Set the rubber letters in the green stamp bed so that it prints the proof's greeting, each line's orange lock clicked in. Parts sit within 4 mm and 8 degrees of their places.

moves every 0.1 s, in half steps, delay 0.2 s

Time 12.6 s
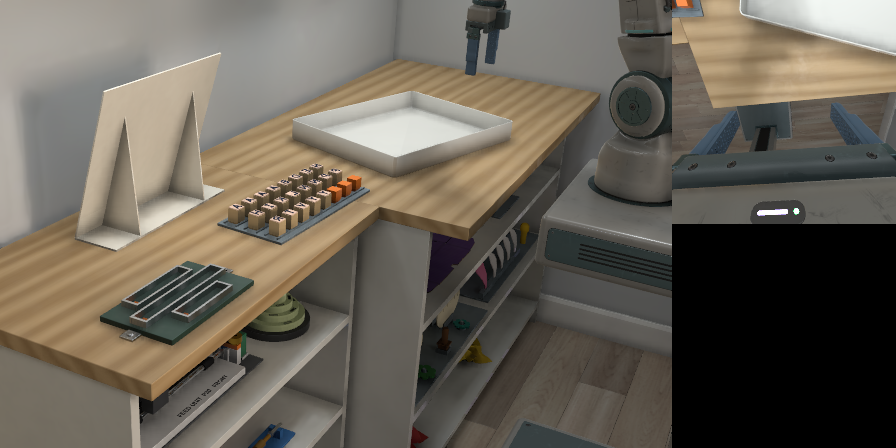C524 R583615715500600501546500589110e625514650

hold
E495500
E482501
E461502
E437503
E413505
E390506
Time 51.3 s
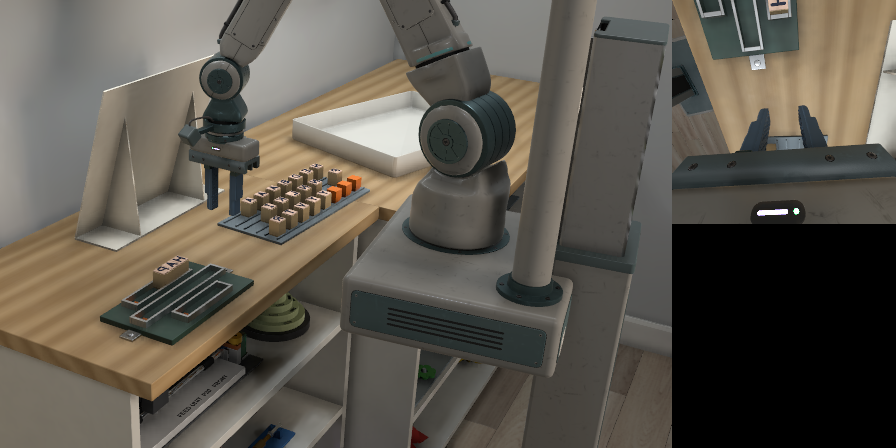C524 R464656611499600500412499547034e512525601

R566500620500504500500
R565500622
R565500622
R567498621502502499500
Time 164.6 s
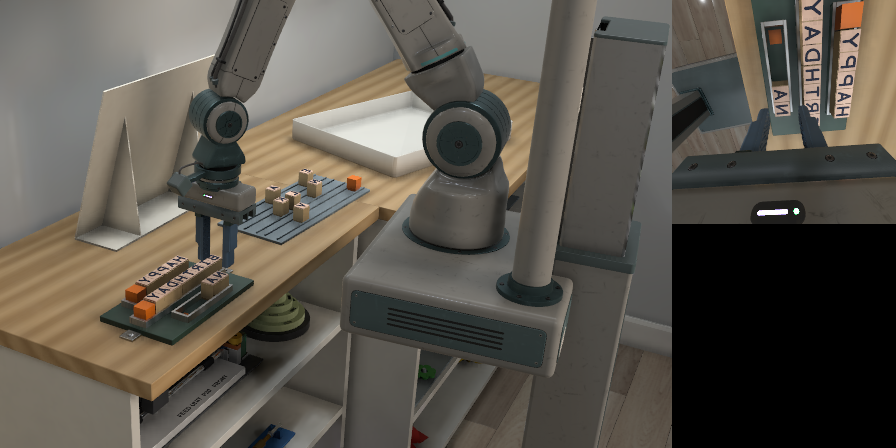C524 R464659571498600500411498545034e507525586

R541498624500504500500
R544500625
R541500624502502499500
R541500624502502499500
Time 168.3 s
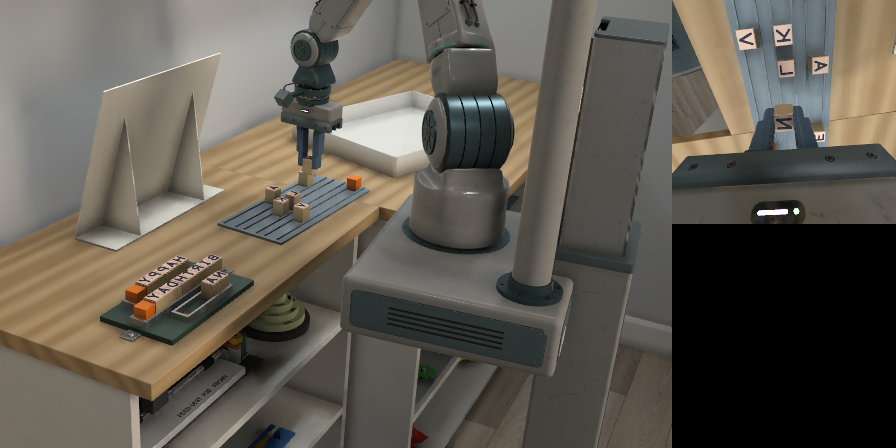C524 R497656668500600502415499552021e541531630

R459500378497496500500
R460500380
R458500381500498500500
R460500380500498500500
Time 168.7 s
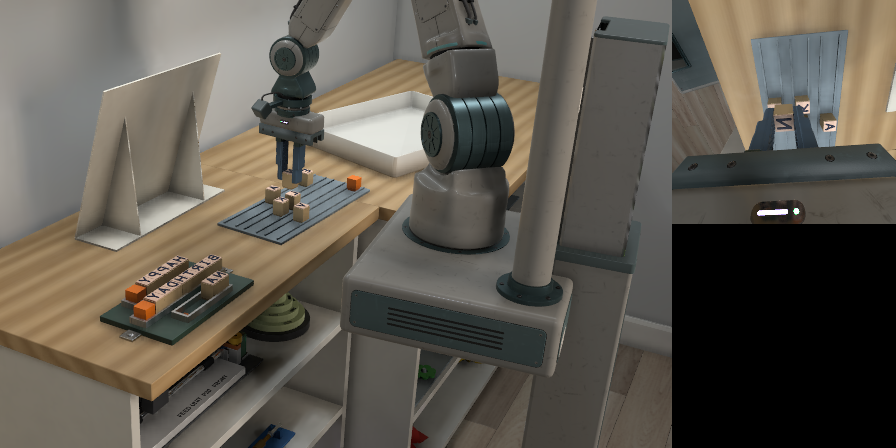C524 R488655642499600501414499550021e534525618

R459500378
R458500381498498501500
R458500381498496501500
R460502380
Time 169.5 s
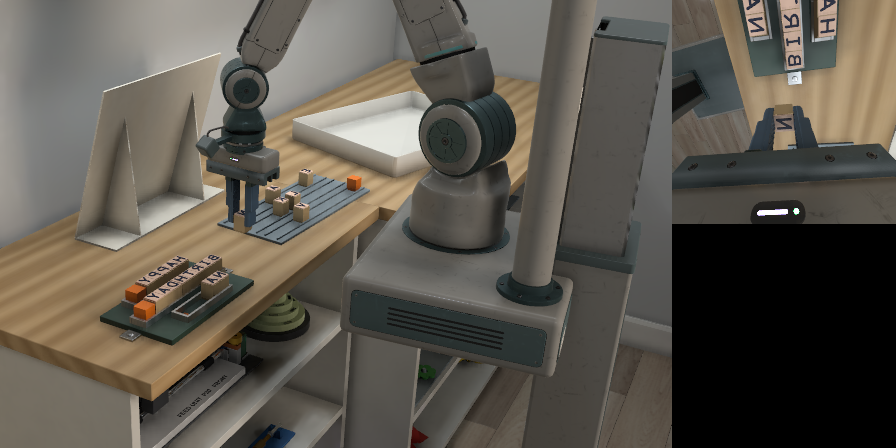C524 R470655591499600501412498548021e516522595

R464512397
R470520413500498500500e453524466
R481528443e458524478
R490530469e466522484
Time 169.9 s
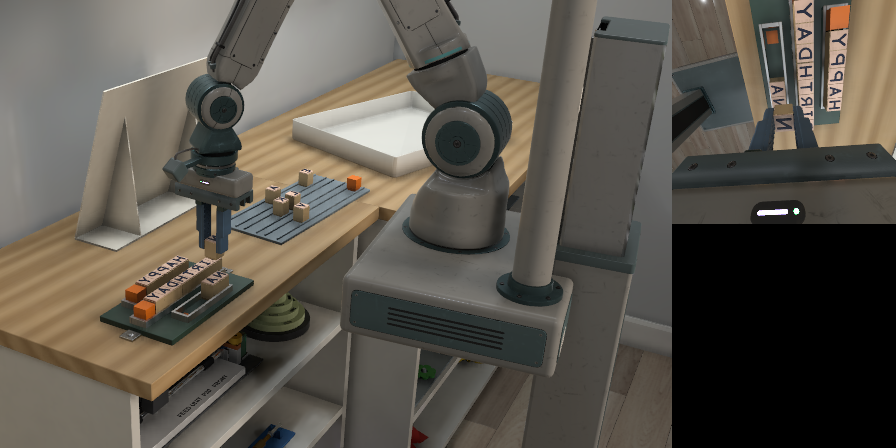C524 R463656569498600501411498546021e507524584

R495520488e481512490
hold
hold
R501500502
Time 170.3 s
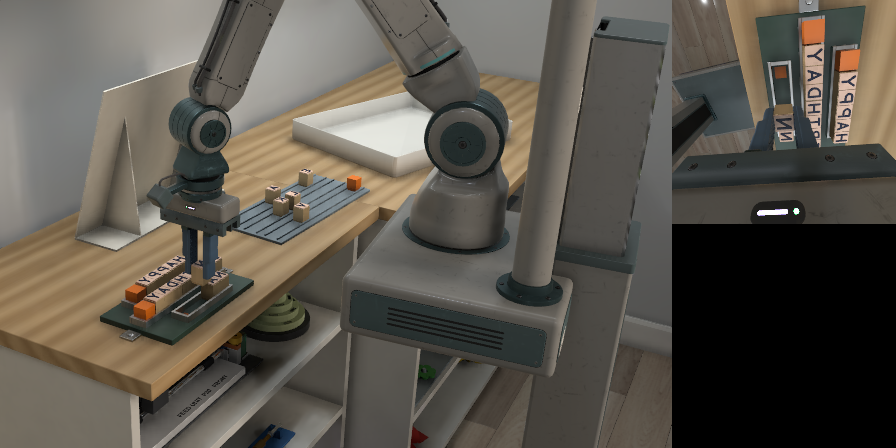C524 R459662558499600501411498545021e500528580

R500502500
R503510500
R503518500
R503526500
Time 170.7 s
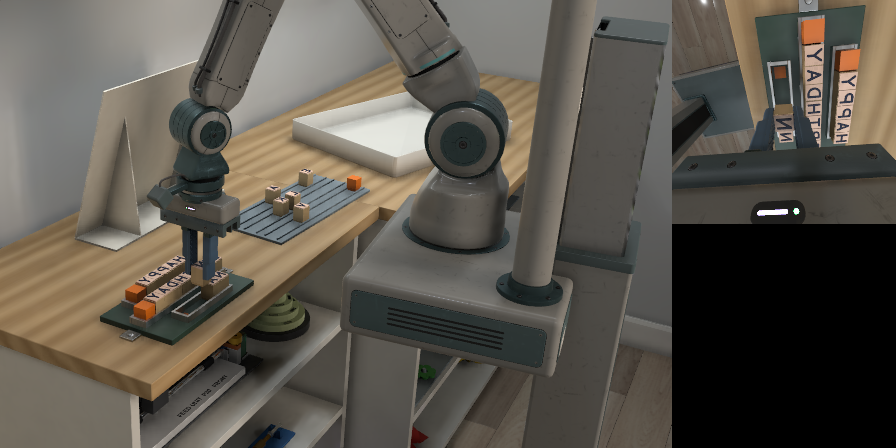C524 R459662558498600501411498545021e500528580

R503530503498500501500
R504530505
R501524504
R501518502
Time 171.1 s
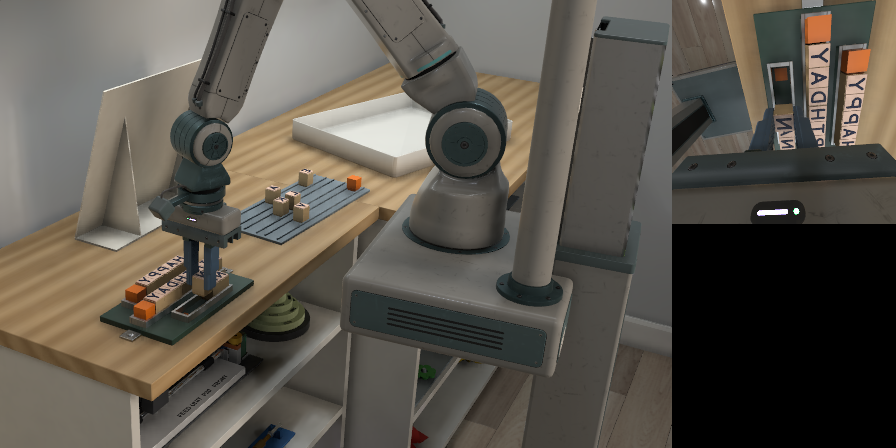C524 R459667559498600500411498545021e496531579

R503514503
hold
hold
R500500500
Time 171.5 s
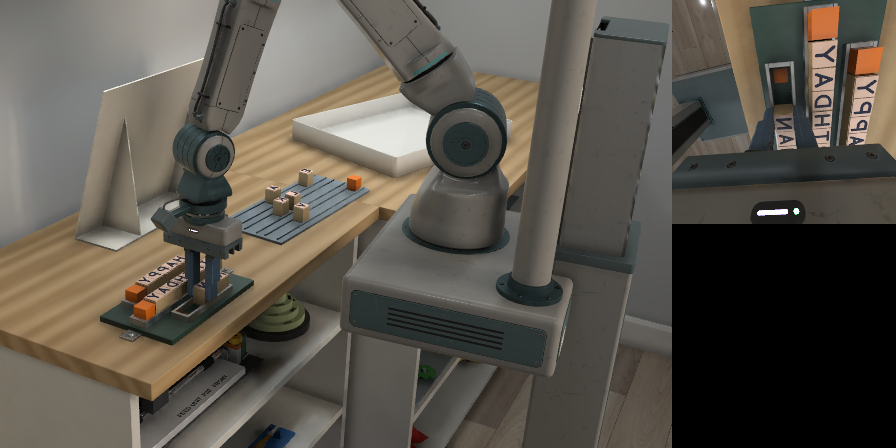C524 R460671559498600500411498545021e494533578

hold
hold
hold
R501500502500500500513
hold
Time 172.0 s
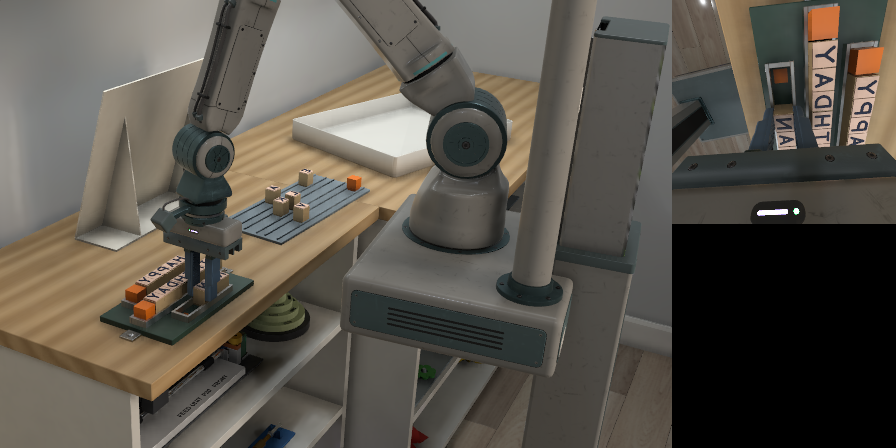C524 R459671559498600500411498545021e493533578

hold
hold
R499498498
R500476500
R501448504
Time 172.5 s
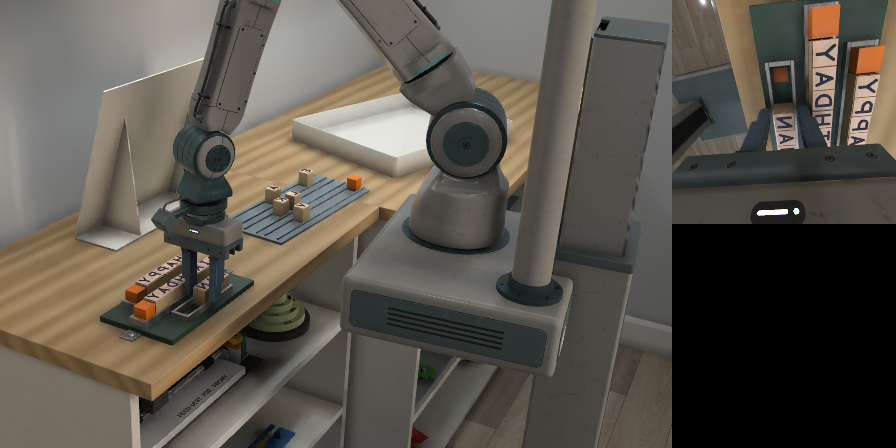C524 R460671559498600500411498545034e494533578

R508434538
R517438580
R521458613499502498500
R525480627500504497500
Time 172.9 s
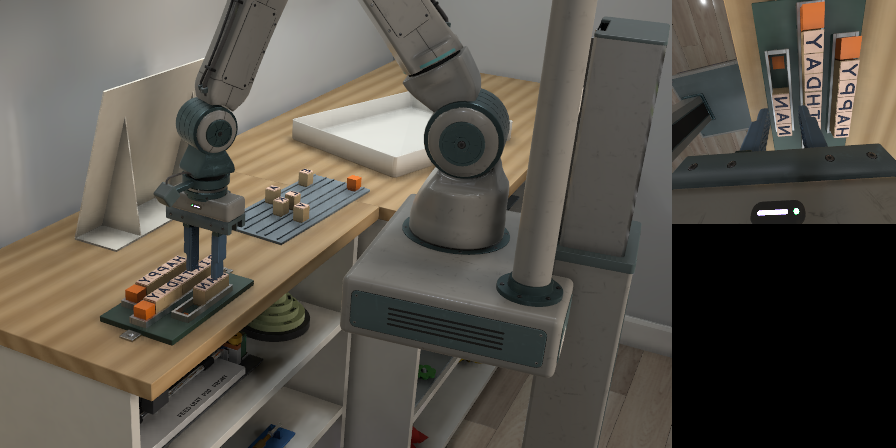C524 R460663562498600500411498545034e501528582

R525494633
R525498633500502500500
R526500634500502500500
R526502634500504500500
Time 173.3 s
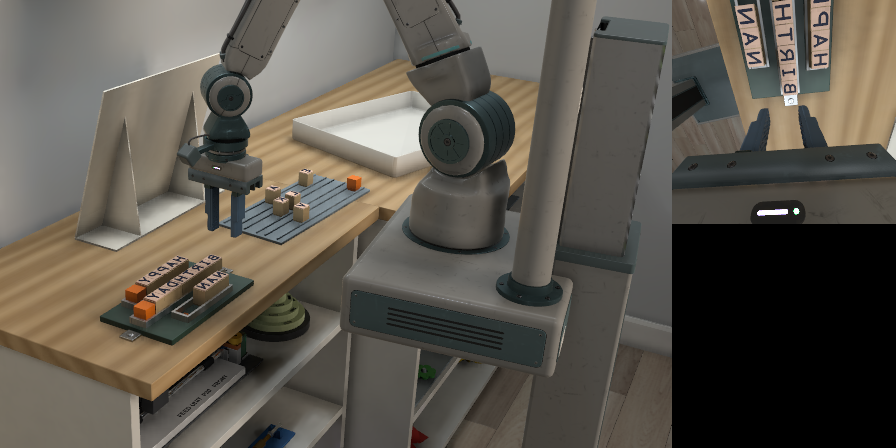C524 R465657587499600500412499547034e512524596

R525500633502504499500
R525500633
R525500633502502499500
R525500633500504500500
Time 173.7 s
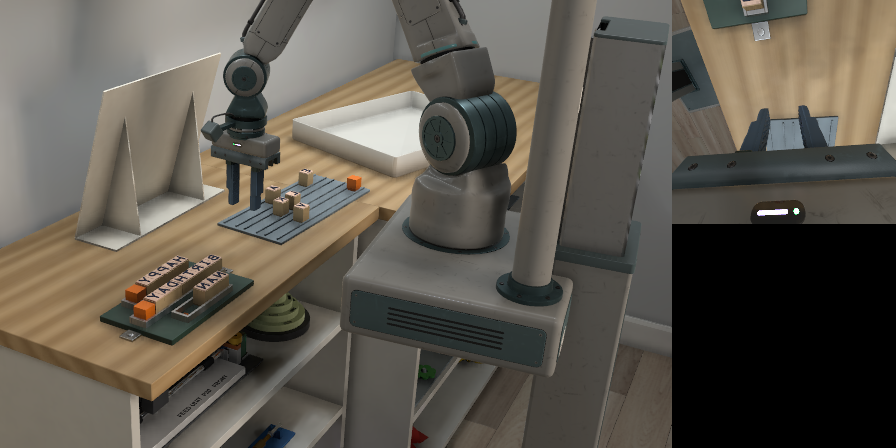C524 R471657619499600500413499549034e520525610

R525500633
R525504633
R523512621502502499500
R519522604
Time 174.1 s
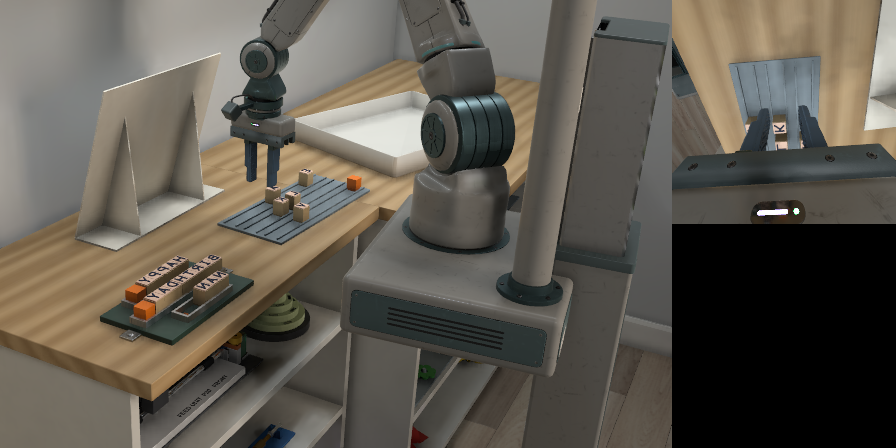C524 R477657648499600500414500550034e528530623

R512532571
R506538539
R504528515
R500510503
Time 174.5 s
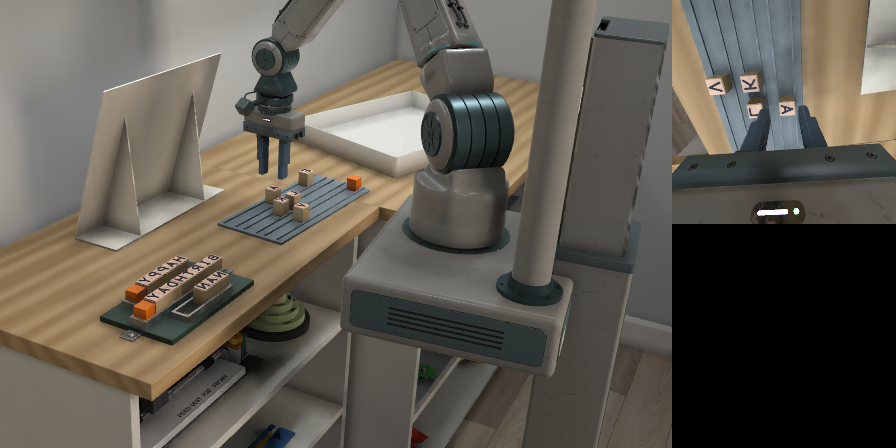C524 R480662667500600500414500551034e531538634

hold
hold
R499514498
R497526497501502502500
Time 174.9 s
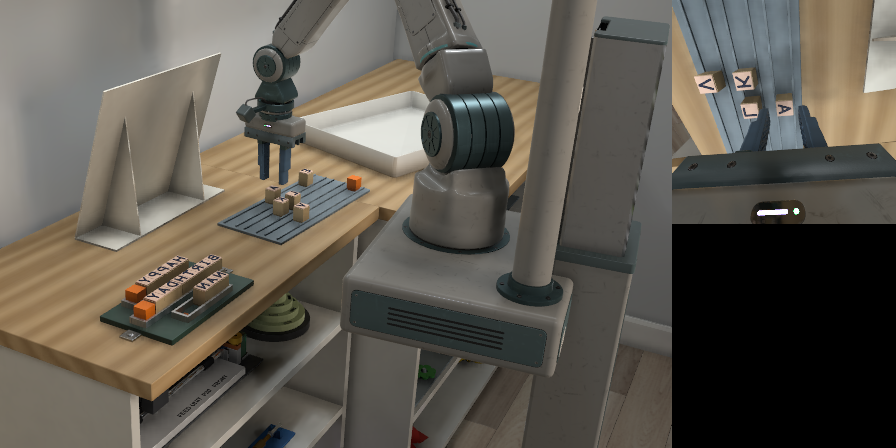C524 R481664668500600501414500551034e530540636

R497532497
R499528498
R500522500
R498514501500500500479
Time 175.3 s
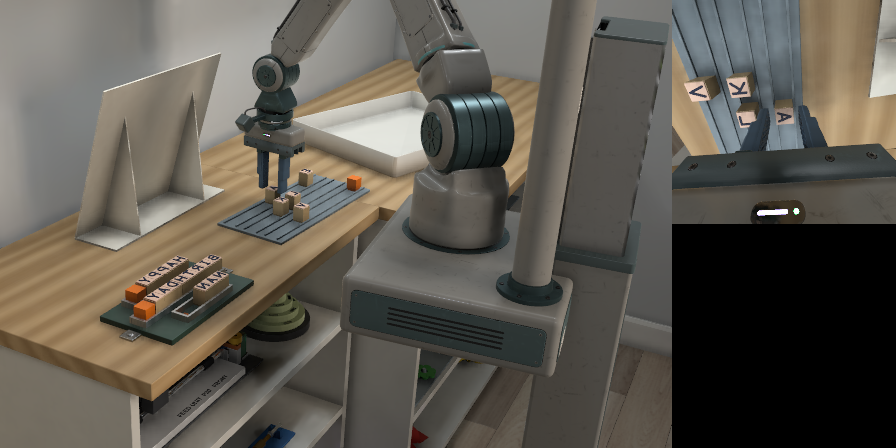C524 R480669667500600501415499552034e528542638

hold
hold
R502500499
R502496499
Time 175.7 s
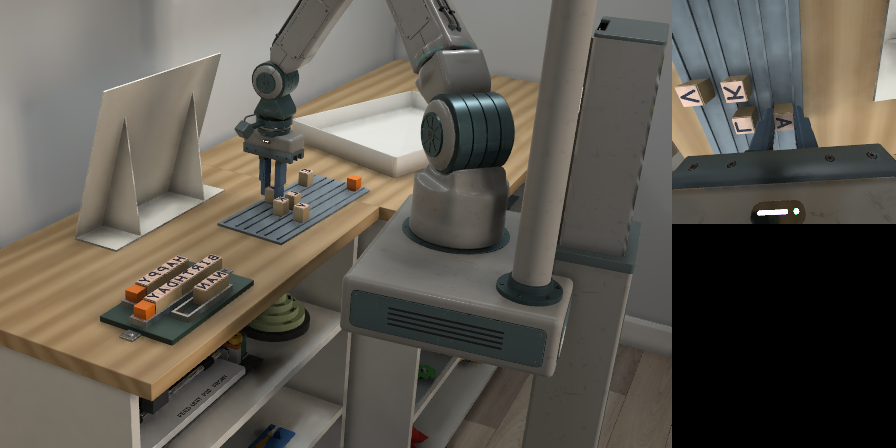C524 R480672667499600501415499552021e527544639

R502472499
R499444496500500500490
R493424470
R486424436500498500500
R479446403
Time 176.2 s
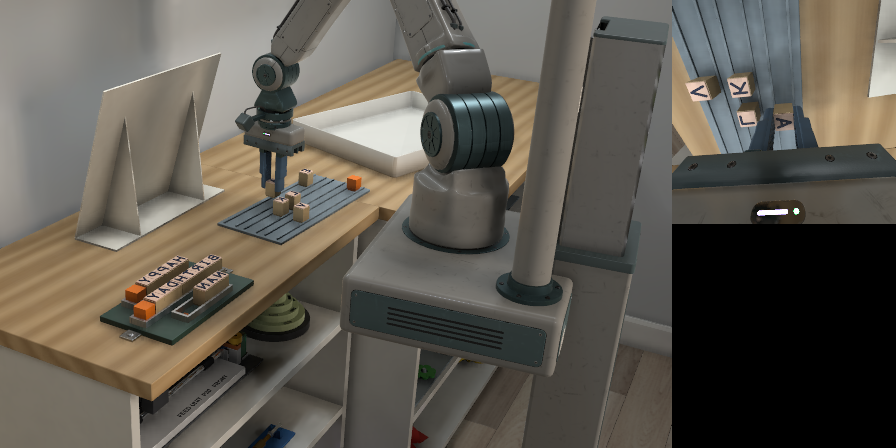C524 R480666667499600501415499552021e529541636

R477472384
R474492376499498498500
R473498371
R473500371498498501500
